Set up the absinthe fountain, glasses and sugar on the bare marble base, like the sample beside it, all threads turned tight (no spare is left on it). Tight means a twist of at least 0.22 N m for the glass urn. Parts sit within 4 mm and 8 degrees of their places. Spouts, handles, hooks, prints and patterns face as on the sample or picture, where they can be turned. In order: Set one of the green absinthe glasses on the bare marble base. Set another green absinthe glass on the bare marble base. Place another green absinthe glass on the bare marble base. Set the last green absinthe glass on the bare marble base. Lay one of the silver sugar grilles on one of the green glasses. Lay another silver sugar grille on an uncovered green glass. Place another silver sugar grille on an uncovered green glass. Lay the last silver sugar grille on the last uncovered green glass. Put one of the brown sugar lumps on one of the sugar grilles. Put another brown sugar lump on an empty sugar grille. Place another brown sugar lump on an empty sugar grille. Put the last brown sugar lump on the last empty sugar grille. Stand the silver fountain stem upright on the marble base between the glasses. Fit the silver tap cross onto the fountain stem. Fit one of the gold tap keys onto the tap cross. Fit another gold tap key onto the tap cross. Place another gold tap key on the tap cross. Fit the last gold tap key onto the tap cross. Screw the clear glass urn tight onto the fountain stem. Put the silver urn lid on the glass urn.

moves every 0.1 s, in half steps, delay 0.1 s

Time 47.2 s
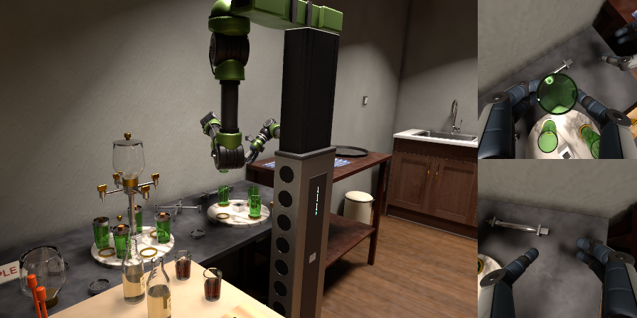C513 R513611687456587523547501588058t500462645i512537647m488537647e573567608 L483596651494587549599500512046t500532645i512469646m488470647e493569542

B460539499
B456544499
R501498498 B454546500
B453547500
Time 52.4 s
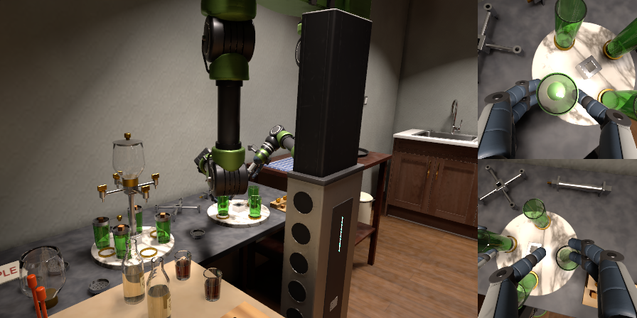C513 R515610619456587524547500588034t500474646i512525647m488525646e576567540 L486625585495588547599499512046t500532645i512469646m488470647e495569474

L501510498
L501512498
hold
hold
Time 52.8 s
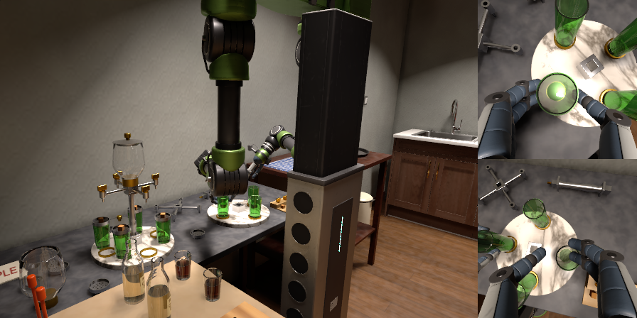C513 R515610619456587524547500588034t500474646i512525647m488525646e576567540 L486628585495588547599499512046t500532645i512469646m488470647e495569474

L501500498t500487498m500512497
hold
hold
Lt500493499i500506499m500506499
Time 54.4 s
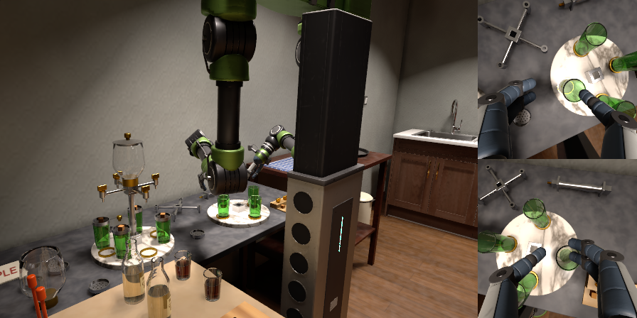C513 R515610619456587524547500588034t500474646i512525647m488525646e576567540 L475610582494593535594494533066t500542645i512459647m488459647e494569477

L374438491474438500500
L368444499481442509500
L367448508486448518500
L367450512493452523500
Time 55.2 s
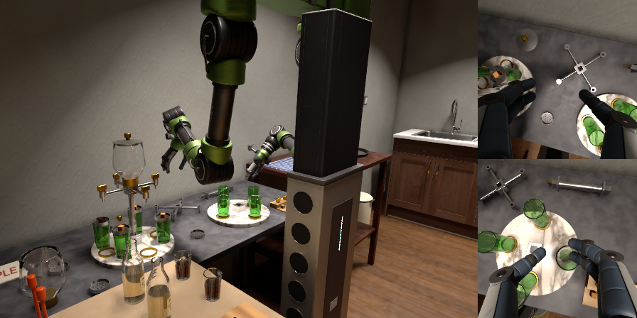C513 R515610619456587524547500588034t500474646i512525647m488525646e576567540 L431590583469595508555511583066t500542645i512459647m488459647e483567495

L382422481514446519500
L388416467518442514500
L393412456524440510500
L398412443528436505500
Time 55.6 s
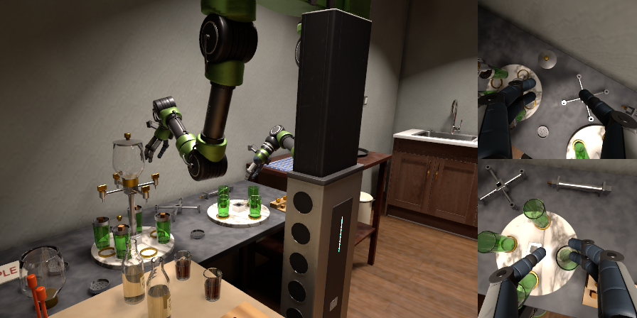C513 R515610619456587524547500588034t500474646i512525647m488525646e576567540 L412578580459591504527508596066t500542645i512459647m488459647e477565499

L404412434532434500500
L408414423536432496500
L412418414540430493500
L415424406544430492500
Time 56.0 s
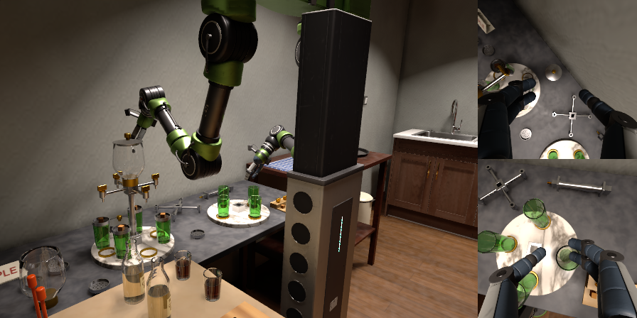C513 R515610619456587524547500588034t500474646i512525647m488525646e576567540 L396564570458590505491490599066t500542645i512459647m488459647e473564499

L418430399548430489500
L421440394548430488500
L420450389547432487500
L419466386541438489500
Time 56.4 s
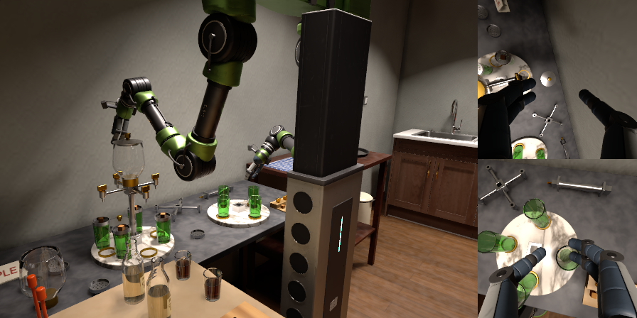C513 R515610619456587524547500588034t500474646i512525647m488525646e576567540 L384555556460591512458470585066t500542645i512459647m488459647e468564496

L418480384536444491500
L417498381526452494500
L419512382519458495500
L421528383510464496500
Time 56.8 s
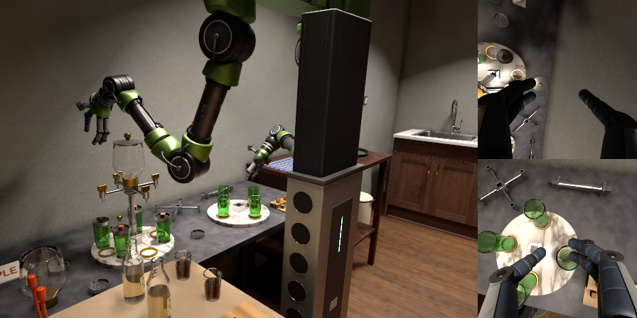C513 R515610619456587524547500588034t500474646i512525647m488525646e576567540 L369551536461590519429457557066t500542645i512459647m488459647e465564490

L425542384505468493500
L429556388501470492500
L436568393499472491500
L442578396498474488500
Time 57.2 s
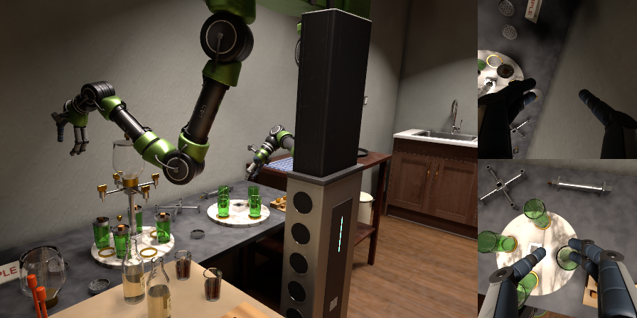C513 R515610619456587524547500588034t500474646i512525647m488525646e576567540 L356558518461591515419459541066t500542645i512459647m488459647e462563486

L449588399499476487500
L456594404497478486500
L462596409498478484500
L471596414498480484500
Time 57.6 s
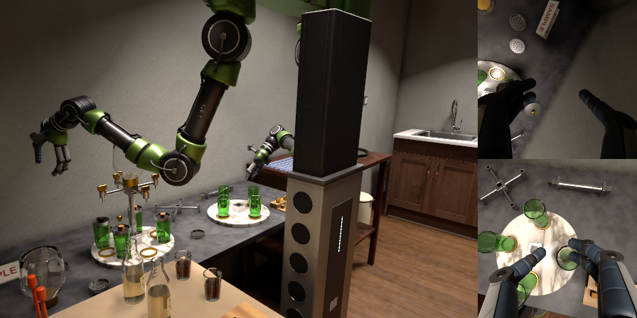C513 R515610619456587524547500588034t500474646i512525647m488525646e576567540 L348572502467594510411466531066t500542645i512459647m488459647e460563482

L478596422498482484500
L487596427498484484500
L493594432498484484500
L497592434498486484500
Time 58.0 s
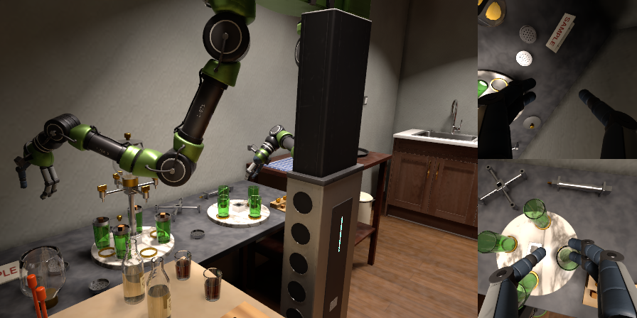C513 R515610619456587524547500588034t500474646i512525647m488525646e576567540 L344588489475597506406474522066t500542645i512459647m488459647e458562479

L501592435498486484500
L506592438498488484500
L512594440498488484500
L520594441496490483500
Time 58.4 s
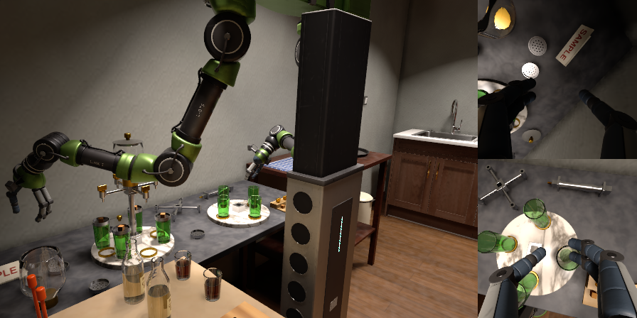C513 R515610619456587524547500588034t500474646i512525647m488525646e576567540 L344603479484599504402484515066t500542645i512459647m488459647e456561477

L525594441496490483500
L528594442496490483500
L527594446496492483500
L524594453497494486500
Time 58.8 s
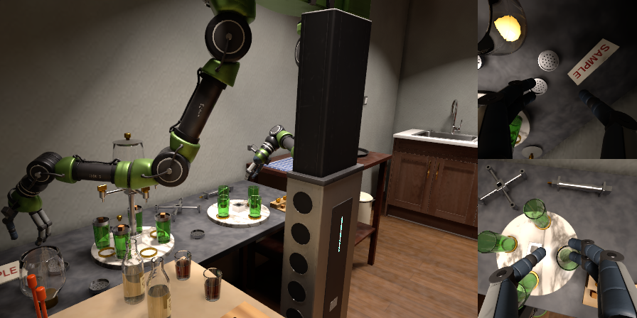C513 R515610619456587524547500588034t500474646i512525647m488525646e576567540 L348619469493600501401493509066t500542645i512459647m488459647e455561474

L520594463498494490500
L514590476499496493500
L511580485
L507562494
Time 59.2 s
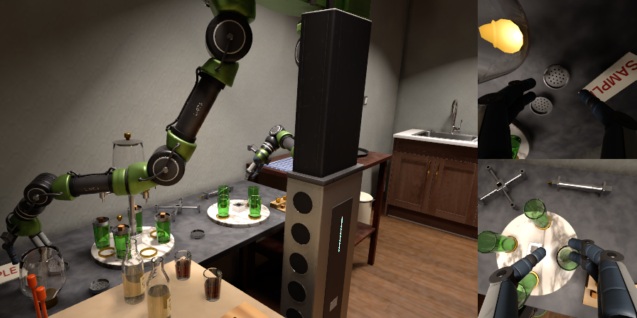C513 R515610619456587524547500588034t500474646i512525647m488525646e576567540 L350634464500600500400500507066t500542645i512459647m488459647e452560472

L503542497
hold
hold
L502500501
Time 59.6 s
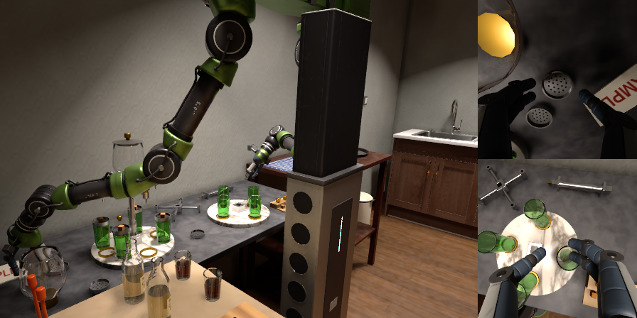C513 R515610619456587524547500588034t500474646i512525647m488525646e576567540 L351641463500600500400500506066t500542645i512459647m488459647e450558472

hold
hold
hold
hold
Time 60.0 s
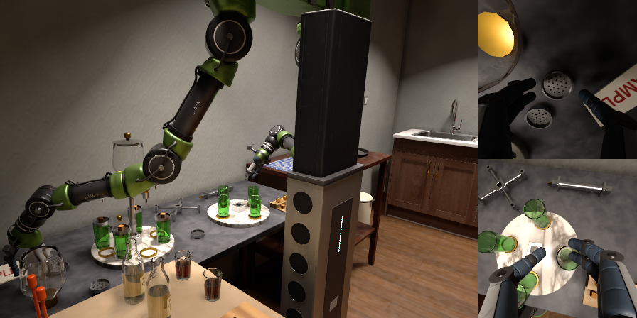C513 R515610619456587524547500588034t500474646i512525647m488525646e576567540 L351641463500600500400500506066t500542645i512459647m488459647e450558472

hold
L504498502
hold
hold
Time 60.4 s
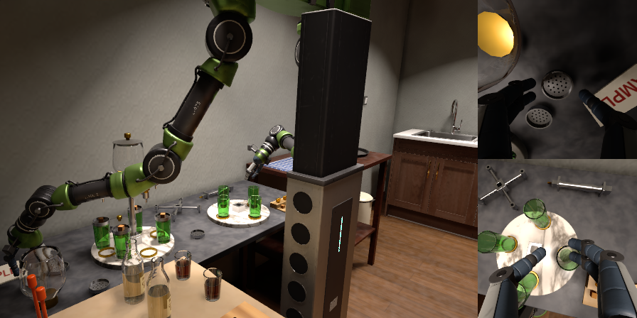C513 R515610619456587524547500588034t500474646i512525647m488525646e576567540 L351641463500600500400500506066t500542645i512459647m488459647e450558472

L502502501
L502510501
L502522501
L501532503
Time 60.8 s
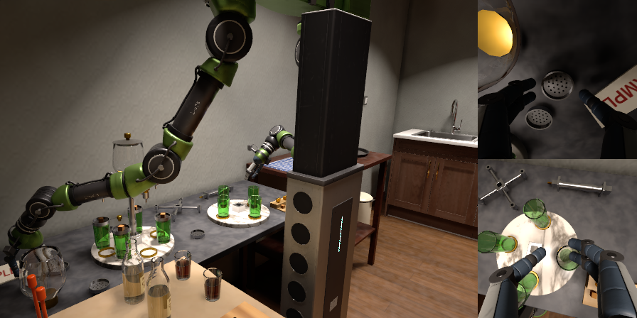C513 R515610619456587524547500588034t500474646i512525647m488525646e576567540 L351643463500600500400500506066t500542645i512459647m488459647e449558472

L501530503
L502524501
L504514500
hold
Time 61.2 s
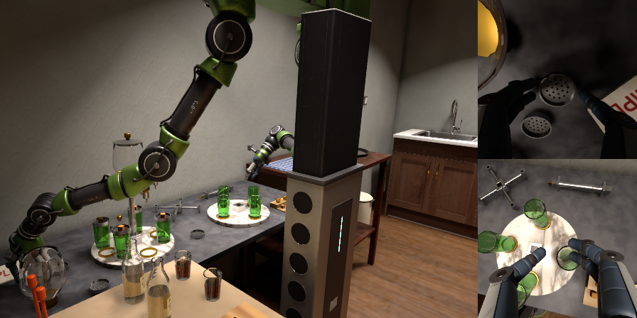C513 R515610619456587524547500588034t500474646i512525647m488525646e576567540 L351647464500600500400500506066t500542645i512459647m488459647e447557472

hold
L502498501
hold
hold
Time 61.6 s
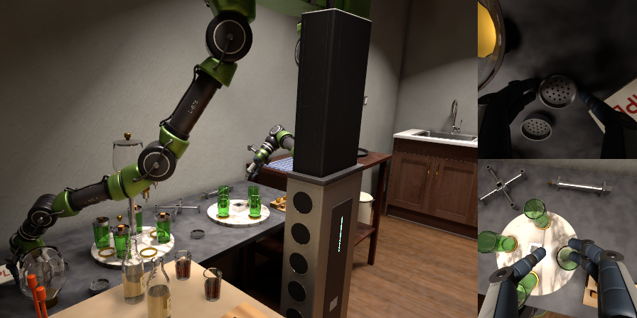C513 R515610619456587524547500588034t500474646i512525647m488525646e576567540 L351648464500600500400500506066t500542645i512459647m488459647e447556472

Lt500495500i500505500m500505500
hold
Lt500495500i500505500m500505500
Lt500495500i500505500m500505500
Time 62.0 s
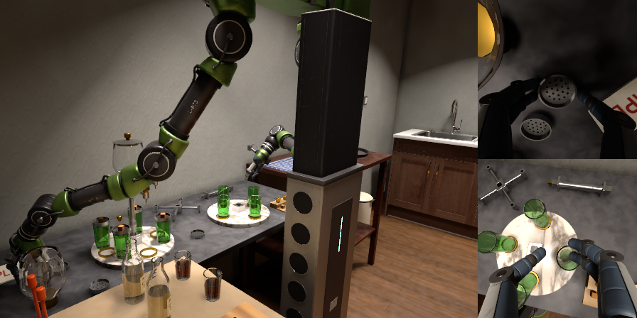C513 R515610619456587524547500588034t500474646i512525647m488525646e576567540 L351648464500600500400500506058t500538645i512463647m488463647e446556472

Lt500495500i500505500m500505500
Lt500495500i500505500m500505500
Lt500500501i500501500m500501500
Lt500496499i500503499m500503499
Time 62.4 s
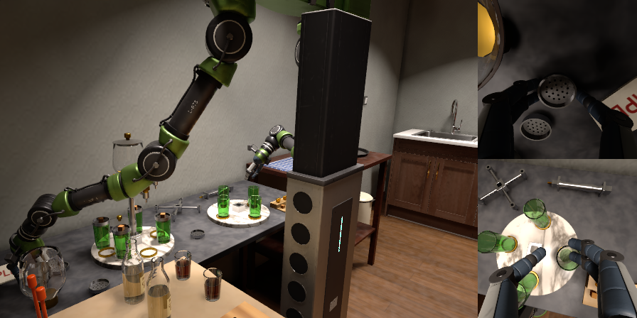C513 R515610619456587524547500588034t500474646i512525647m488525646e576567540 L351648464500600500400500506052t500536645i512466647m488466647e446556472

Lt500491498i500507499m500506499
Lt500487497i500509498m500508498
L503494499t500489498m500508499
L503488499t500489498i500510498m500509498
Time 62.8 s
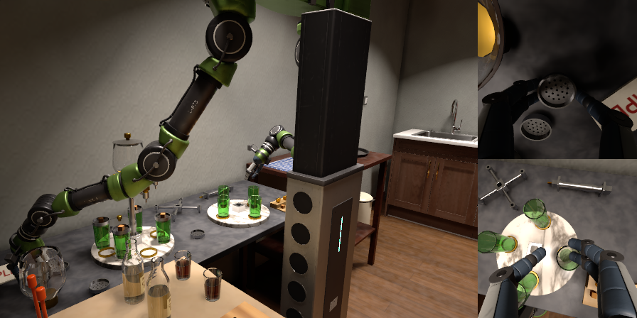C513 R515610619456587524547500588034t500474646i512525647m488525646e576567540 L351648464500600500400500506051t500534645i512466647m488467646e446556472

L503472499
L502450501
L501428503
L502410505499500502500
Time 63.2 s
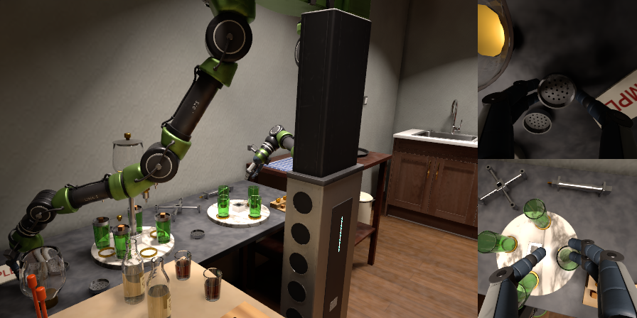C513 R515610619456587524547500588034t500474646i512525647m488525646e576567540 L350644464500600500400500506050t500534645i512466646m488467646e448557472

L499398513501502503500
L498396525502504505500
L492396540503506508500
L489402552504508510500
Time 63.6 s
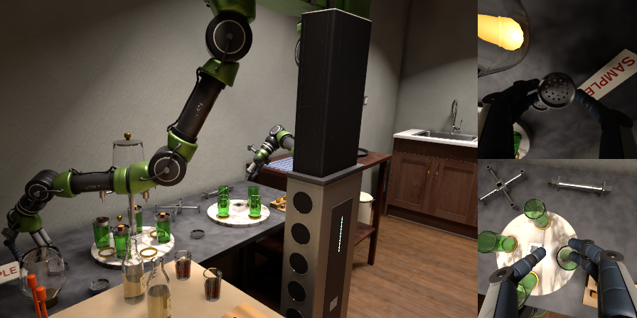C513 R515610619456587524547500588034t500474646i512525647m488525646e576567540 L350630465498600500400498507050t500534645i512466646m488467646e453560473

L485404561505510513500
L486404566506512516500
L488406566506514516500
L489406567506514516500
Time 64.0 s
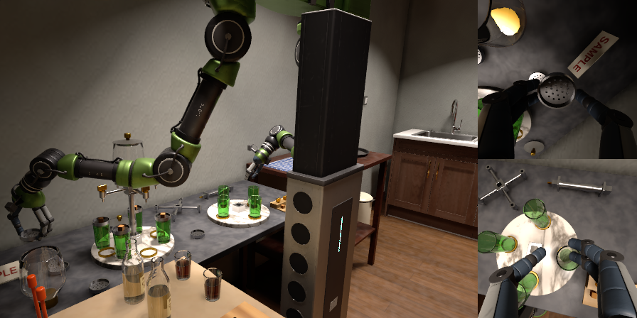C513 R515610619456587524547500588034t500474646i512525647m488525646e576567540 L347613476491599504401490513050t500534645i512466646m488467646e456561475

L492404570507514514500
L499400575507514514500
L508394579508516516500
L518392583508518516500
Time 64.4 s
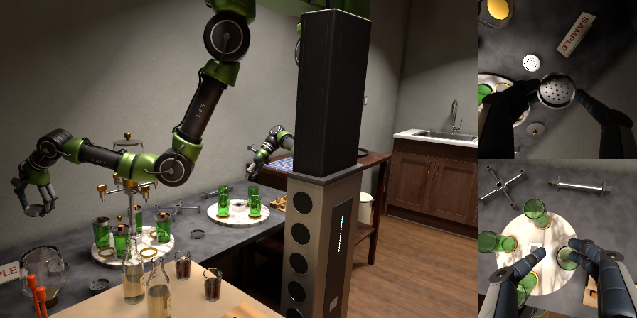C513 R515610619456587524547500588034t500474646i512525647m488525646e576567540 L345600486484598507403483519050t500534645i512466646m488467646e457562477

L527388587508520516500
L532388589508522516500
L539390590508522516500
L545394590508522516500
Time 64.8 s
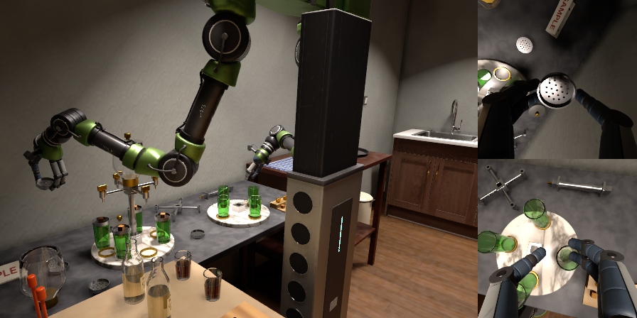C513 R515610619456587524547500588034t500474646i512525647m488525646e576567540 L349580501475596514409472529050t500534645i512466646m488467646e459563480

L553398591507524514500
L562402591507526514500
L569406589505528513500
L575412590505530513500
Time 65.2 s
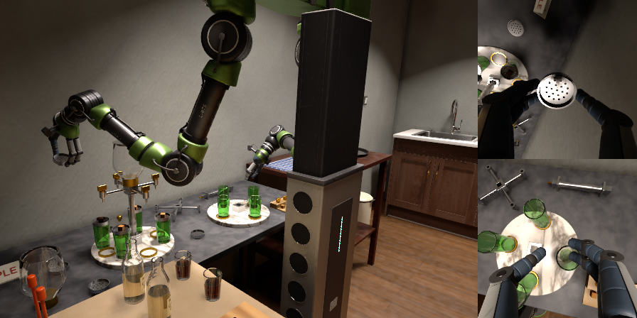C513 R515610619456587524547500588034t500474646i512525647m488525646e576567540 L357564516469593522416463540050t500534645i512466646m488467646e461563483

L582418590504530510500
L589424589504532510500
L595434589502534510500
L600444589501538509500
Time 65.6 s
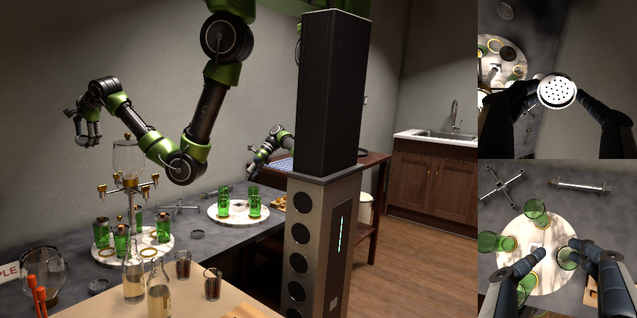C513 R515610619456587524547500588034t500474646i512525647m488525646e576567540 L368553529468590528425458550050t500534645i512466646m488467646e464564486

L605456591500540506500
L607470592496542505500
L608486595494544504500
L608502595490546502500
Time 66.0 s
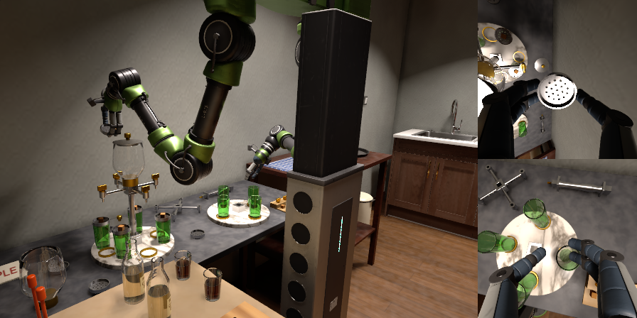C513 R515610619456587524547500588034t500474646i512525647m488525646e576567540 L386545546471589534441455567050t500534645i512466646m488467646e467565489

L605520596489548500500
L600536593486548498500
L595552589484548498500
L592566586482548497500
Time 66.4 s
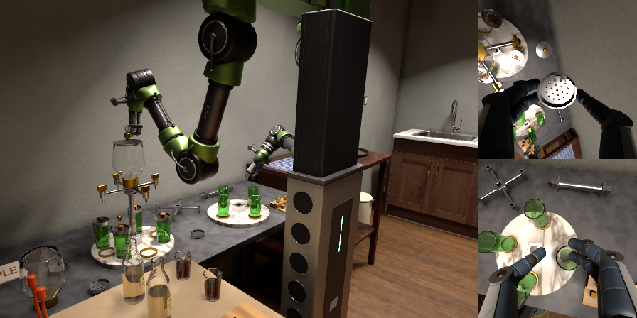C513 R515610619456587524547500588034t500474646i512525647m488525646e576567540 L401547559478591535458459581050t500534645i512466646m488467646e471565492

L589580582480546496500
L585588576479544498500
L583596571479542498500
L582602564481540499500
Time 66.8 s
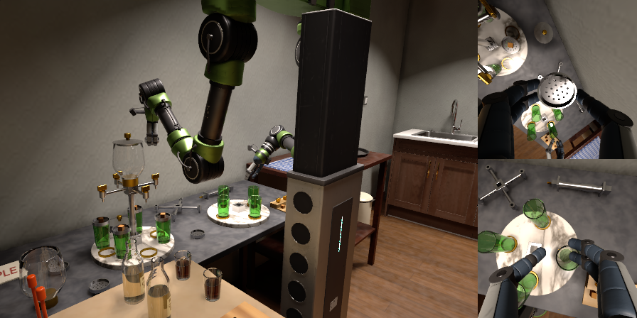C513 R515610619456587524547500588034t500474646i512525647m488525646e576567540 L417561574488595528483471594050t500534645i512466646m488467646e475566495

L582606558480540500500
L583610550482538501500
L586608542482536506500
L591606536485536509500
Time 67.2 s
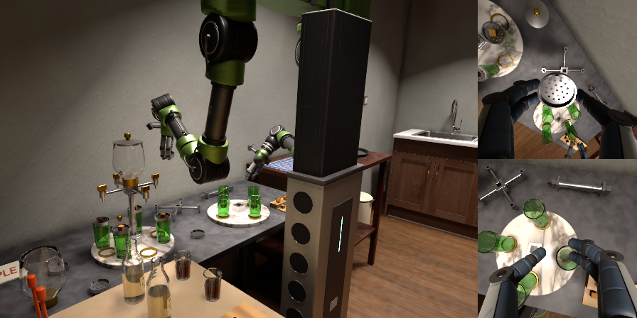C513 R515610619456587524547500588034t500474646i512525647m488525646e576567540 L430578584493598519504482598050t500534645i512466646m488467646e479566495

L601598529489532511500
L612586523493528512500
L622570514495522511500
L631556507
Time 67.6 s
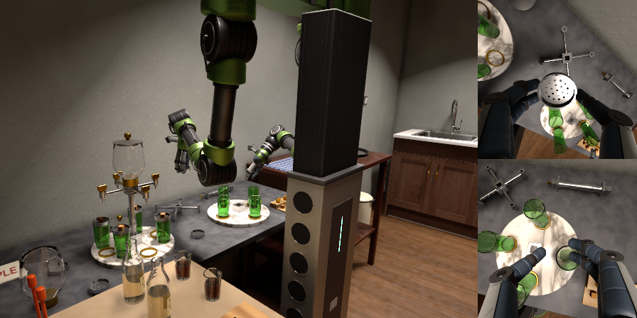C513 R515610619456587524547500588034t500474646i512525647m488525646e576567540 L446594588490599513522489597050t500534645i512466646m488467646e485568492

L632550501497508501500
L627548496494502493500
L618554493489498489500
L609560489486496486500
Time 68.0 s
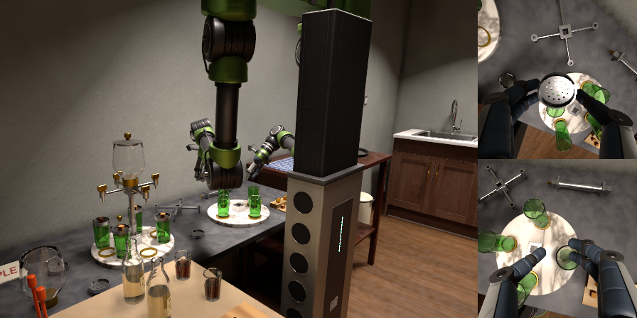C513 R515610619456587524547500588034t500474646i512525647m488525646e576567540 L466602589490599511526492596050t500534645i512466646m488467646e491569486

L594560487486496486500
L580558485486496486500
L560550486489496489500
L541538489492498492500
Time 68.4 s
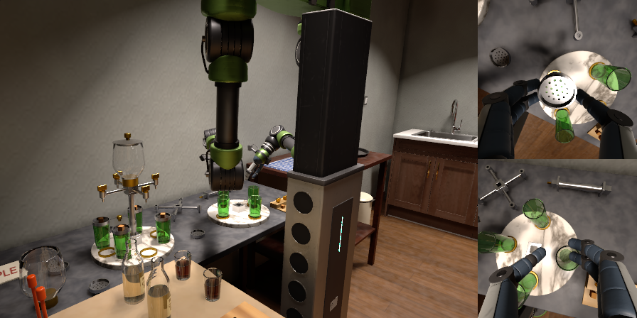C513 R515610619456587524547500588034t500474646i512525647m488525646e576567540 L481612587497600503524498597050t500534645i512466646m488467646e493569484

L525526493
hold
L503504497498500499500
hold
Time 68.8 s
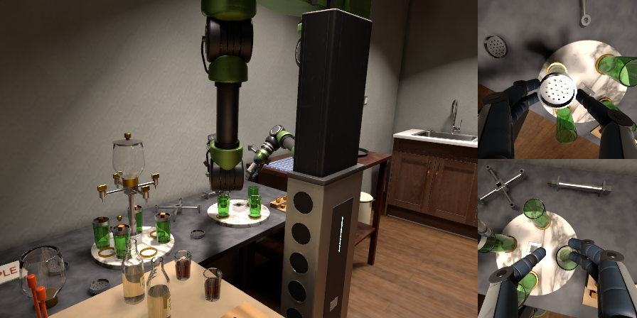C513 R515610619456587524547500588034t500474646i512525647m488525646e576567540 L485616586499600501523500597050t500534645i512466646m488467646e493569483

hold
hold
hold
hold
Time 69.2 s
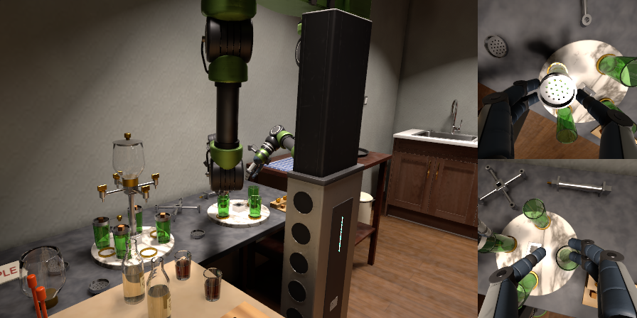C513 R515610619456587524547500588034t500474646i512525647m488525646e576567540 L485616586499600500523500597050t500534645i512466646m488467646e493569484

L502500496
L500500496
hold
hold
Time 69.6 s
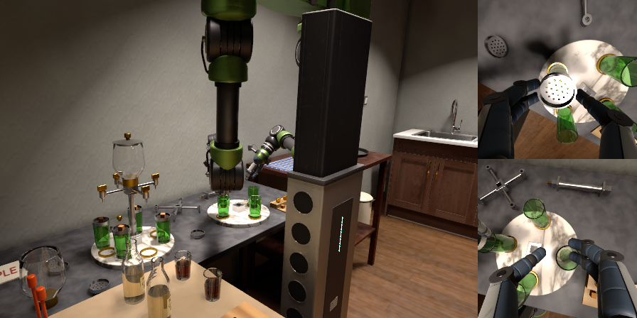C513 R515610619456587524547500588034t500474646i512525647m488525646e576567540 L485617586499600500523500597050t500534645i512466646m488467646e493569484

hold
hold
L503502499
L503504499
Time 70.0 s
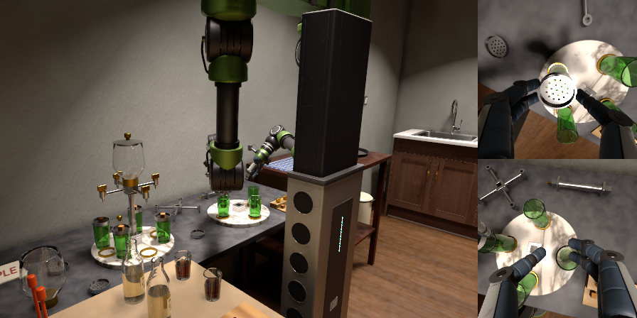C513 R515610619456587524547500588034t500474646i512525647m488525646e576567540 L485617586499600500523500597050t500534645i512466646m488467646e493569483

L504506500501500503500
L504506500
L503508497
L502510496
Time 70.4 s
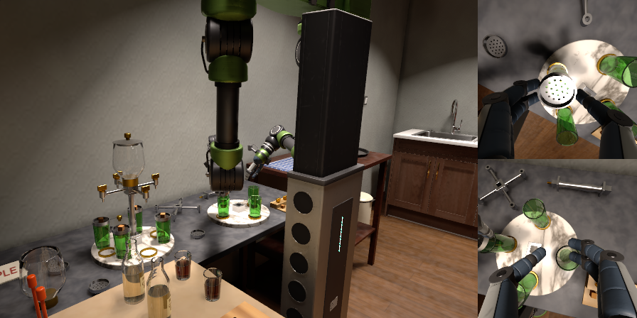C513 R515610619456587524547500588034t500474646i512525647m488525646e576567540 L485618586499600500523500597050t500534645i512466646m488467646e493569483

L501512498
L501512498
L501512498
L501512498
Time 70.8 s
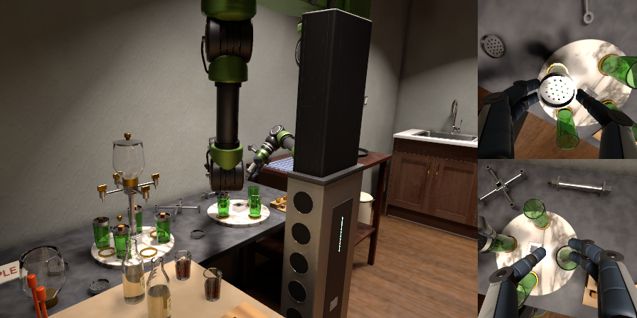C513 R515610619456587524547500588034t500474646i512525647m488525646e576567540 L486620586498600500523500597050t500534645i512466646m488467646e493569483

L503512497
L501498498
hold
hold
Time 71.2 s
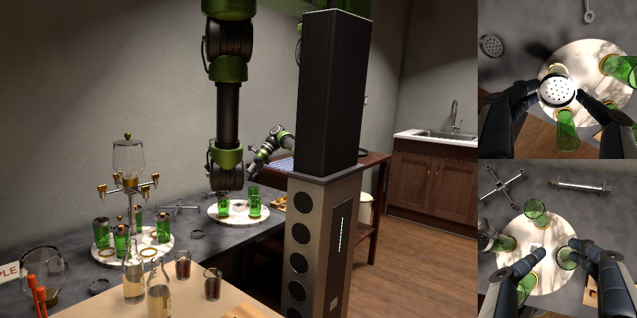C513 R515610619456587524547500588034t500474646i512525647m488525646e576567540 L486620586498600500523500597050t500534645i512466646m488467646e493569483

hold
hold
hold
hold
